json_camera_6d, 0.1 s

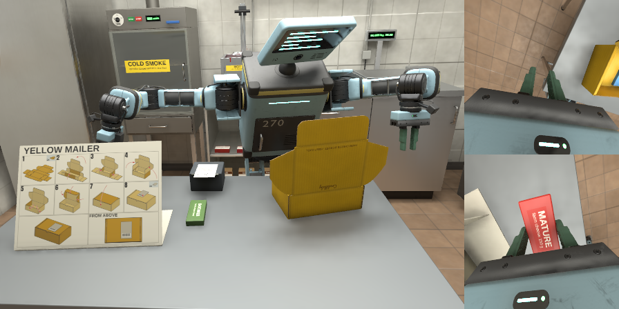R -458 16 1217, -23 89 39, 13 -37 92, 55. L 597 -27 1120, 4 98 21, -100 6 -7, 24. Base. Camera 583, -4 -93 -37
{"right": {"position": [-0.458, 0.016, 1.217], "rotation": [-0.965, -0.259, 0.036, 0.133, -0.369, 0.920], "gripper": 0.055}, "left": {"position": [0.597, -0.027, 1.120], "rotation": [0.082, 0.208, -0.975, -0.996, 0.059, -0.071], "gripper": 0.024}, "base": [0.000, 0.000, 0.000]}

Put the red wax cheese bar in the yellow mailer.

{"right": {"position": [-0.403, 0.012, 1.206], "rotation": [-0.975, -0.207, -0.082, 0.002, -0.375, 0.927], "gripper": 0.050}, "left": {"position": [0.597, -0.027, 1.120], "rotation": [0.082, 0.208, -0.975, -0.996, 0.059, -0.071], "gripper": 0.024}, "base": [0.000, 0.000, 0.000]}
